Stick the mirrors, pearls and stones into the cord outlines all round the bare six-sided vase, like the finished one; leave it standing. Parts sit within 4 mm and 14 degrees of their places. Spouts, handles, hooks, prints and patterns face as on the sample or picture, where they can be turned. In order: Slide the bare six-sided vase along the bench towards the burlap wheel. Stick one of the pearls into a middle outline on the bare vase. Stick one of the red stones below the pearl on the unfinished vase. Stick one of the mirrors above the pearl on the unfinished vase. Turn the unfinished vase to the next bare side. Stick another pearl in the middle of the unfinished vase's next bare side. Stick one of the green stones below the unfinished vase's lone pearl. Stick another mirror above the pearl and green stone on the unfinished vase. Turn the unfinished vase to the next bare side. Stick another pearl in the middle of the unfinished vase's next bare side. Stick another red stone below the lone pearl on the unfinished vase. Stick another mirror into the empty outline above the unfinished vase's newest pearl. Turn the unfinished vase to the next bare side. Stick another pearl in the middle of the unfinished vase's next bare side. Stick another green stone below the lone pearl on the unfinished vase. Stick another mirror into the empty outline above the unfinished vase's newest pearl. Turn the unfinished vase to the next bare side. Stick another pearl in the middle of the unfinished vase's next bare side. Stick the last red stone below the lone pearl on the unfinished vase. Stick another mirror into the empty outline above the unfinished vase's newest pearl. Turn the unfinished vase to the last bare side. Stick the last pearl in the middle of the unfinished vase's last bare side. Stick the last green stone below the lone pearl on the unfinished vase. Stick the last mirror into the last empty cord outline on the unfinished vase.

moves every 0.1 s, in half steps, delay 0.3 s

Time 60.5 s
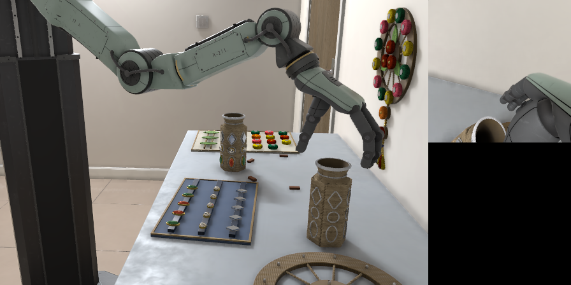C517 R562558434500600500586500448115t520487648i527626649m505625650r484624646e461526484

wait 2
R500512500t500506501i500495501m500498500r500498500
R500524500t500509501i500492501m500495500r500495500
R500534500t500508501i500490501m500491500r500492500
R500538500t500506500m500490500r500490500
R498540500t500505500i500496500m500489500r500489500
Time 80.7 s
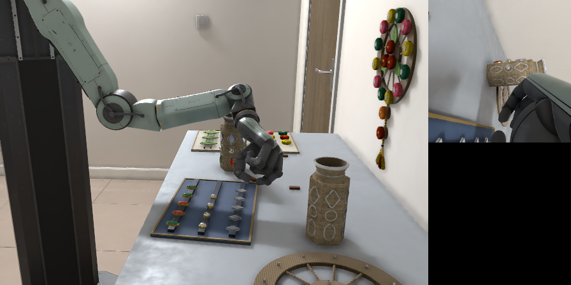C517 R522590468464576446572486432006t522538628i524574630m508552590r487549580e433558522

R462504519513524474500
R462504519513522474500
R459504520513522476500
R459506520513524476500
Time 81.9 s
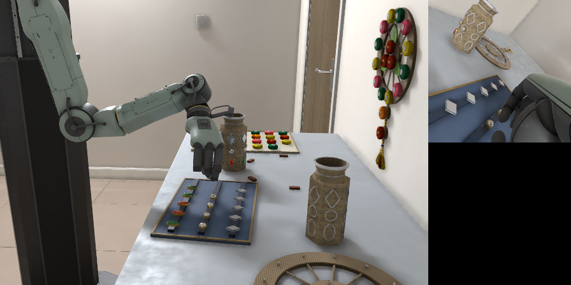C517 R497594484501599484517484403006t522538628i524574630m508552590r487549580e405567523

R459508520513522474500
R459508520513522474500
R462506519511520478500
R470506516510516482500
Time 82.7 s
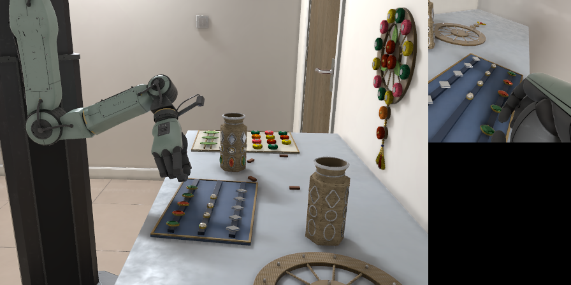C517 R483597492532595496485501401006t522538628i524574630m508552590r487549580e383569523

hold
R511504494
R522510490
R523518488500498500500
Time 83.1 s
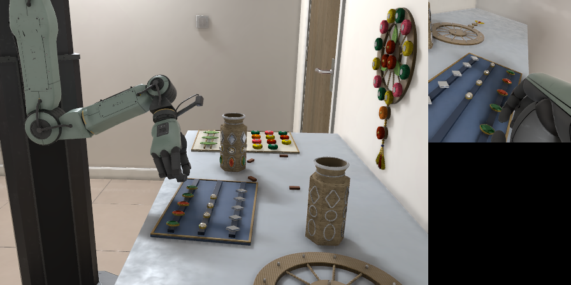C517 R483597492532595496485501401006t522538628i524574630m508552590r487549580e384569523

R518524491
R509522496
R502516498
hold
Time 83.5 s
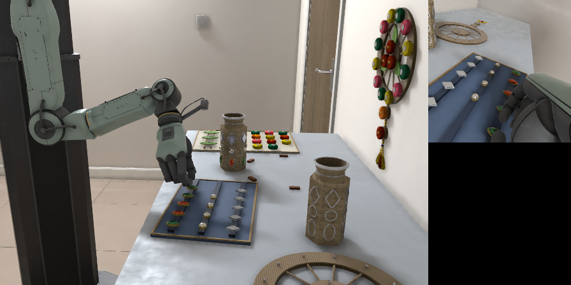C517 R488601490532595497486501401006t522538628i524574630m508552590r487549580e387569523

R500502500
hold
Rt500503500i500497500
Rt500505500i500496500
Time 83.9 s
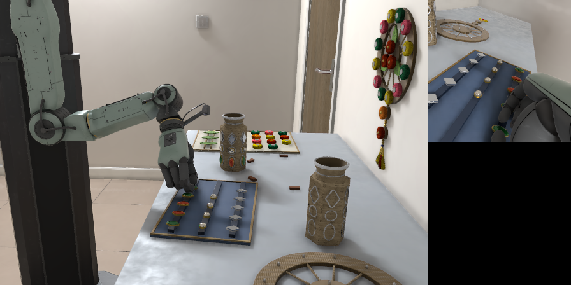C517 R488603490532595496485501401006t522538628i524574630m508552590r487549580e387569524

Ri500496500
Rt500498500i500496500
Rt500498500i500496501
Ri500495500
Rt500502499i500499499m500500499
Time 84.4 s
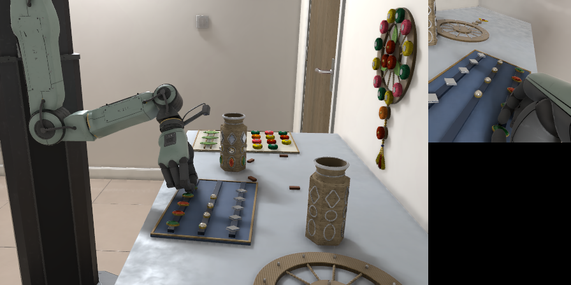C517 R488603490532595496486501401001t522541629i524571630m508552590r487549580e387569524

Rt501505498i501498497m500500497r500500497
Rt501506498i501496497m500499496r500500496
Rt501505498m500500496
Rt501506498m500500496r500500497
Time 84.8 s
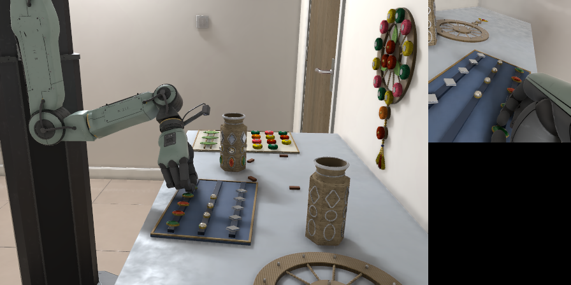C517 R488603490532595496485501401002t522540628i524568631m508552589r487549580e387569523

Rm500500496r500500497
Ri501495498m500500496r500500497
Rm500500496r500501497
Rm500500496r500501497
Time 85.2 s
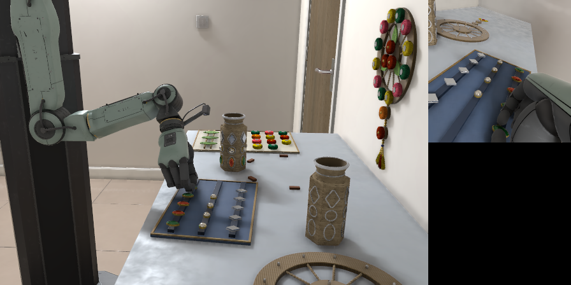C517 R488603490532595496485501401001t522540629i525569631m508552583r487549574e387569524

R498500498506500499500i501494497m500500497r500501497
R498498498517500497500t500506497m500501497r500501497
R500494498519500498500
R500486498513500498500m500502498r500501498
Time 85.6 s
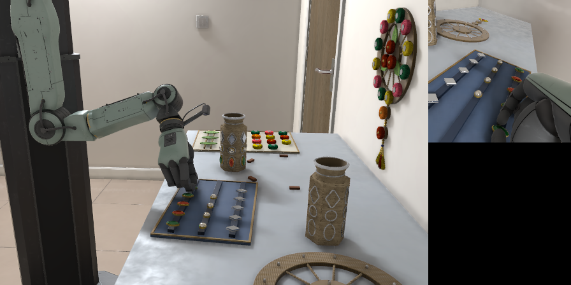C517 R488603490532595497486502401001t522541629i525569631m508552579r486550571e387569524

R502478498501496504500
R508470500491488513500
R521470496484480517500
R535478487482478521500
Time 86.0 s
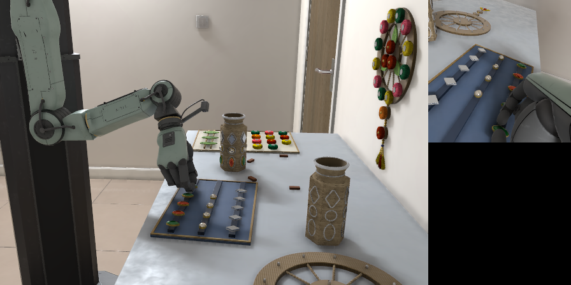C517 R488600490532595507487512402002t522540629i525569631m508554576r486551568e388569523

R546488483482478521500
R551494482482476521500
R553496480480476520500
R553498480480478520500
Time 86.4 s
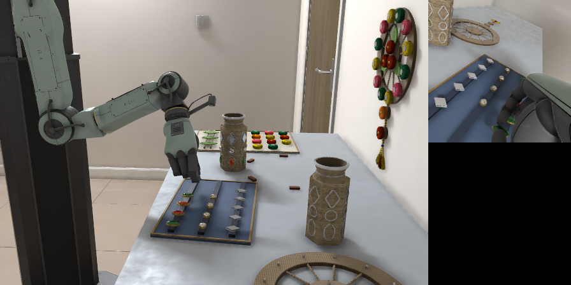C517 R493596488519598500500500400002t522540629i525569631m508554575r486551567e399568523

R553498480480478520500
R553498480480476520500
R551498480480476520500
R551498482482478519500
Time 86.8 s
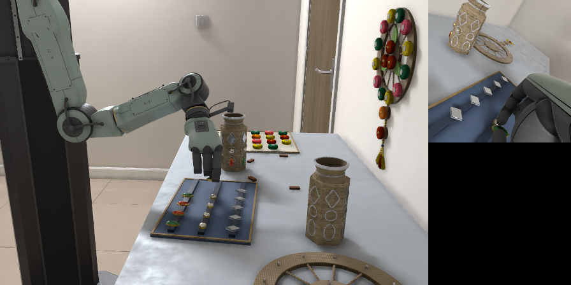C517 R504595483504599487518487403002t522540629i525569631m508554575r486551567e411566522

R551500482482478519500
R551500480480476518500
R551500480480476518500
R551500482482476519500
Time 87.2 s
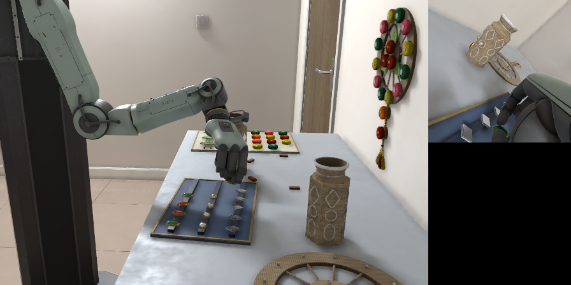C517 R515594477491596472538478410002t522540629i525569631m508554575r486551567e422563522

R551500482482476521500
R549500479480476520500
R549500479480476518500
R549500479482476519500t501507497i500495498
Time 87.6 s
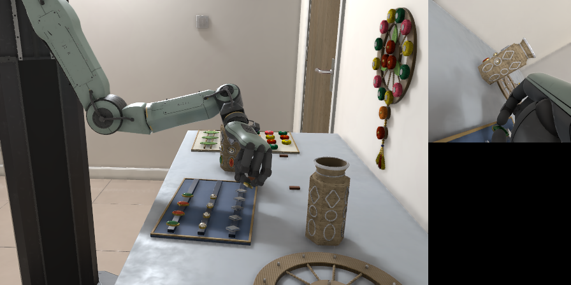C517 R526594472483588456558473423002t522540629i525569631m508554575r486551567e431559522

R549502481482476519500
R549502481480476518500
R549502479482476519500
R551502478482478519500
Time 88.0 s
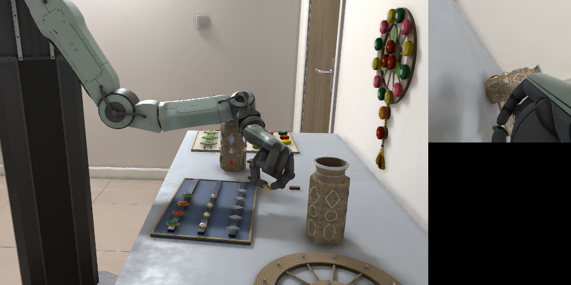C517 R537594467478577440574474439002t522541629i524569631m508554575r486551567e440554521

R554502474482478519500
R554504472482476519500
R551506471482476519500
R540510471482476519500
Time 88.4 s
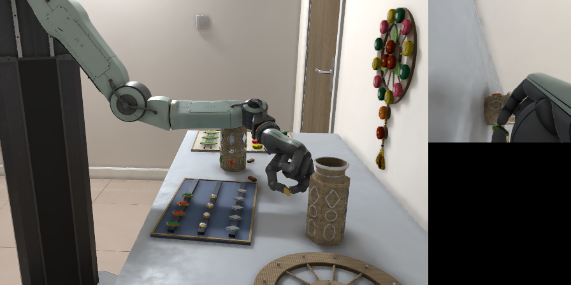C517 R549594462478564426587479456002t522541629i524569632m508554575r486551567e449548520

R532512474482476519500
R521514476482476519500
R511514476484476517500
R503514476487480516500
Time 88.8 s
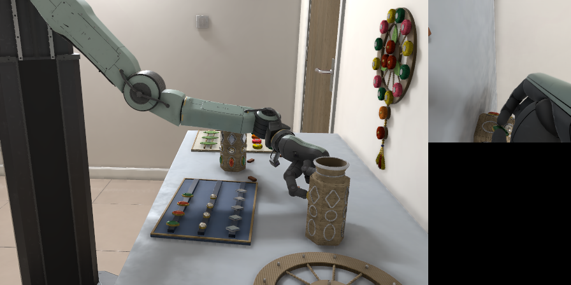C517 R559594455483549414596489475002t522541629i524569632m508554575r486551567e457541517

R499512484490486510500
R500506492495494505500
hold
R500500500
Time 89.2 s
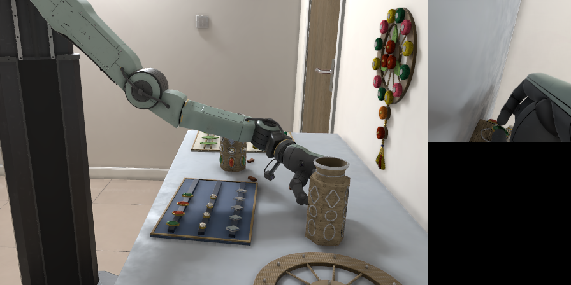C517 R562597450491536407600500491002t522541629i524569632m508554575r486551567e456541514

hold
R499504496502500502500
R499512485501500506500
R498514479501500506500
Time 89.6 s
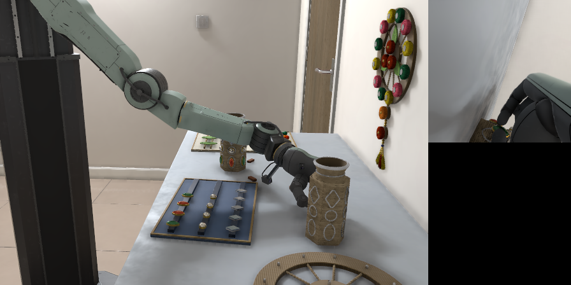C517 R562597449492535407600501492002t522541629i524569632m508554575r486551567e457541514

R500508480501500504500
R499504484
R498500487
R500498492
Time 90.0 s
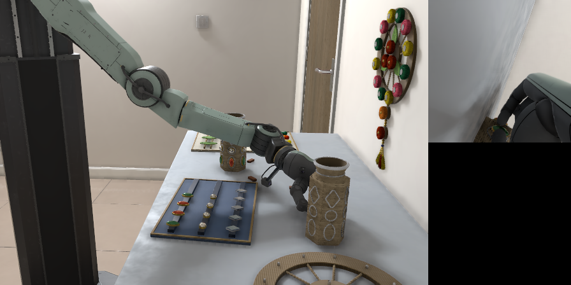C517 R562599446491535407600505492002t522541629i524569632m508554575r486551567e459538512

hold
R500498498
R500498498
Rt501503498i501497498
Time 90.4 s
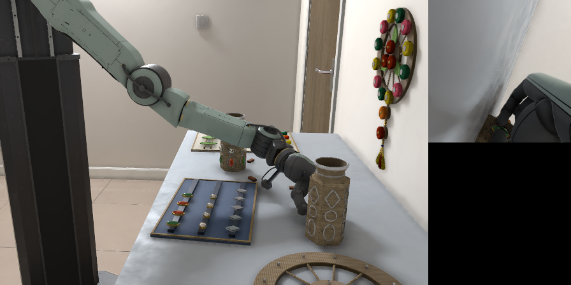C517 R562600444491535407600505492002t522541629i524569632m508554575r486551567e459538511

Rt499500500i500499500
Rt500499500i500501500
hold
Rt500498500i500502500
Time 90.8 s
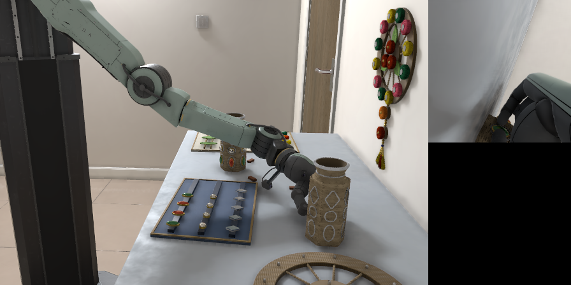C517 R562600443491535407600505492002t522541629i524569631m508554575r486551567e460537511

Rt500498500i499504500m500499506r500498505
Rt500499500i499503499m500498509r500497508
Rt500501500i500502499m500498509r500497508
Rm500500507r500499507
Rm500500505
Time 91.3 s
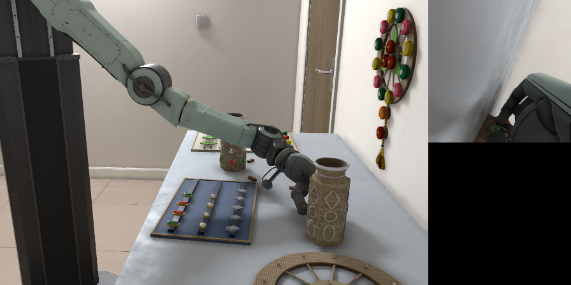C517 R562599443491535407600505492005t522539629i524572631m508553579r487550570e460537511

hold
Rm500500502
Rr500500501
R497500505500500498500t500498500i499501500
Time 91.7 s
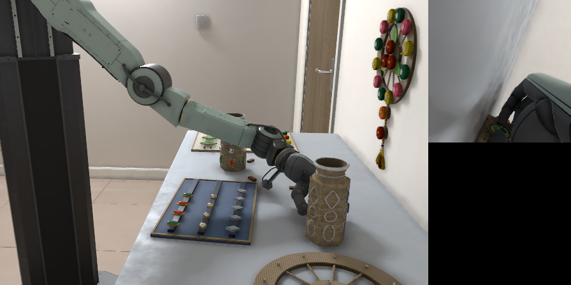C517 R562599443491535407600505492004t522540629i524573631m508552589r487548579e460537511

R493498517503502496500
R483496523509508494500i500501500
R469492520519514487500
R458490514524518484500
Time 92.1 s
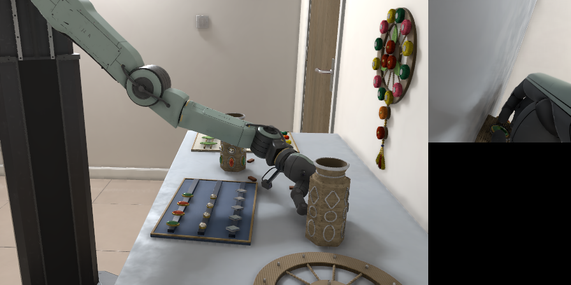C517 R561599445491537407600504492006t522538629i524574631m508552589r487548580e458540512

R455490513524520482500
R455490513524520482500
R456490514524522482500
R456490514526522483500
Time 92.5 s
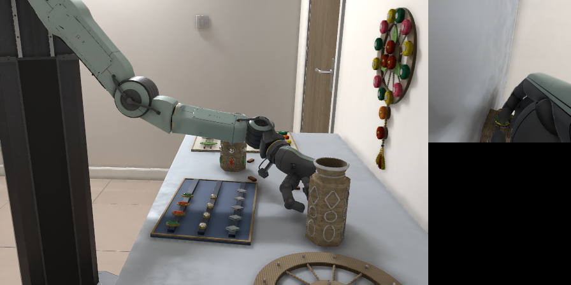C517 R553598449485553416598495479006t522538629i524575631m508552590r487548580e448548514

R456492514526520483500
R456492514524520482500
R458492516524522482500
R460494518526522483500
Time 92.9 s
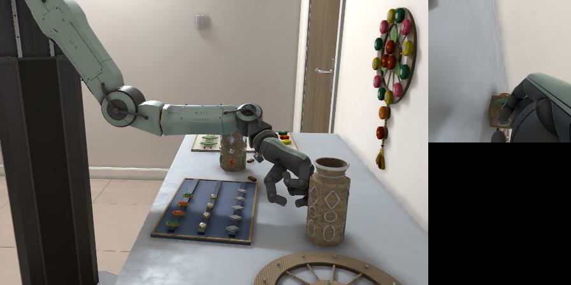C517 R543597454482570431592487463006t522538629i524575631m508552590r487548580e439554515

R461496521526522483500
R463494521524520482500
R465496524524520482500
R466498528526520483500
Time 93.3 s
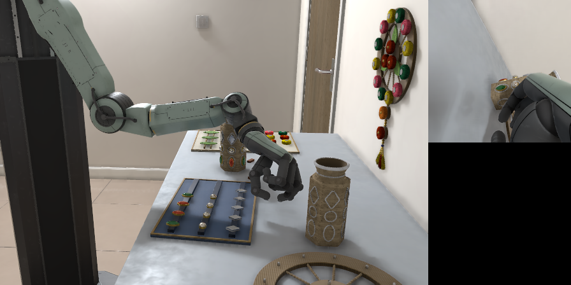C517 R534596459484584449583483446006t522538629i524575631m508552590r487548580e431558516

R467498530526520483500
R467500530525520485500
R469500531525520485500
R471500533526520483500
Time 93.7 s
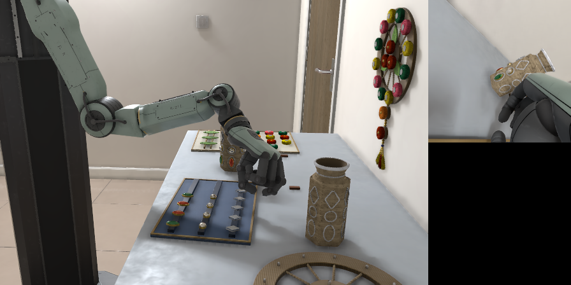C517 R526596466492595471570485430006t522538629i524575631m508552590r487548580e424562517

R471502535526520483500
R472502537526520483500
R472504537526520483500
R475504536524520484500
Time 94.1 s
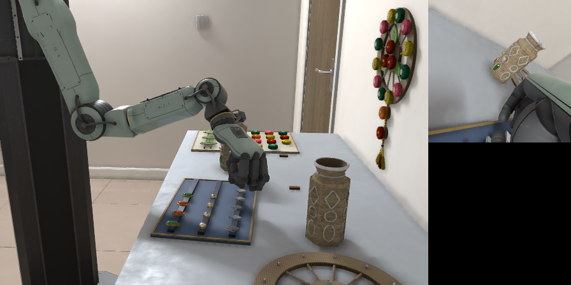C517 R520596474501599488558490419006t522538629i524575631m508552590r487548580e417564518

R477502532521516486500
R483502523516512489500
R492502511509506496500
hold
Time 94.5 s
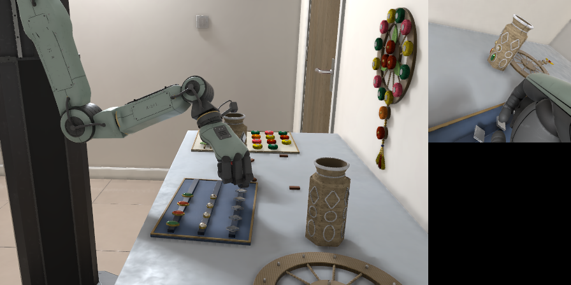C517 R515597483513599505545499411006t522538629i524575631m508552590r487548580e409566520

hold
hold
hold
R512504502
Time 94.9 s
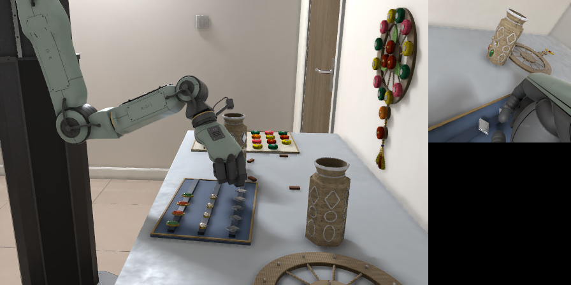C517 R514597484515598508542501409006t522538629i524575631m508552590r487548580e408567520

R526510503
R526518503
R520524504
R510522502
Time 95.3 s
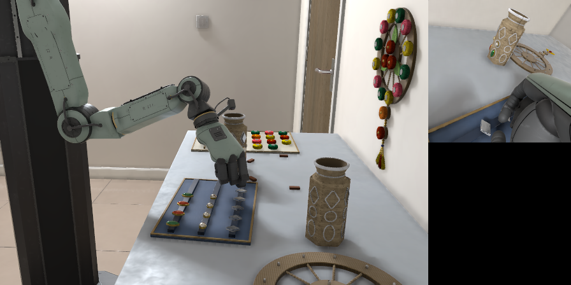C517 R517598484515598509543501410006t522538629i524575631m508552590r487548580e410566519

R502516500
hold
R500502500
hold
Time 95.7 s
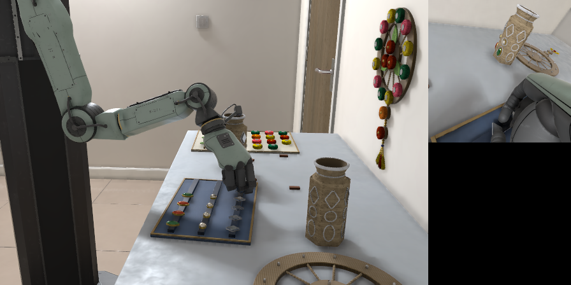C517 R520603485515599509543501410006t522538629i524575631m508552590r487548580e411566519

Rt500504500i500496500
Rt500506500i500495500
Ri500495500
Rt501499500i501495500
Rt500500499i500498499
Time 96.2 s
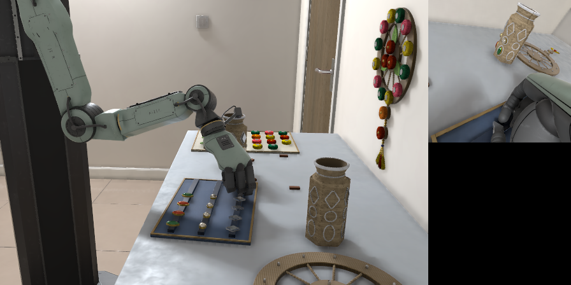C517 R520603485515599508543501410004t522540629i524573631m508552590r487548580e411566520

Rt501503497i501497497m500500498r500501498
Rt501506497i501496497m500499496r500500496
Ri501495497
Rt501507497i501494497m500500496r500500496
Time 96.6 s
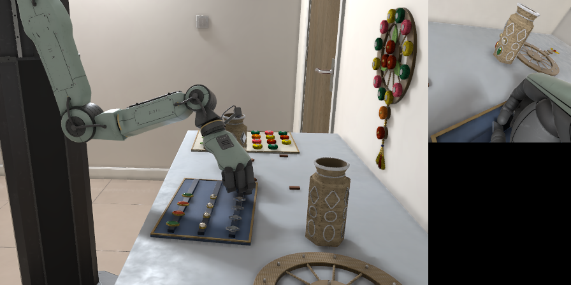C517 R520603485515598508543501410002t522539629i524570631m508552589r487548580e411566519

Rm500500496r500500497
Rm500500496r500500497
Rm500500496r500501497
hold
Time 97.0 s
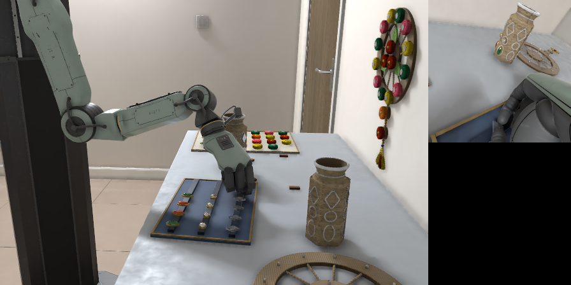C517 R520603485515599509543501410002t522540629i524570631m508552584r486548575e411566520

Rm500500496r500501497
hold
R500498500m500501498r500501497
hold
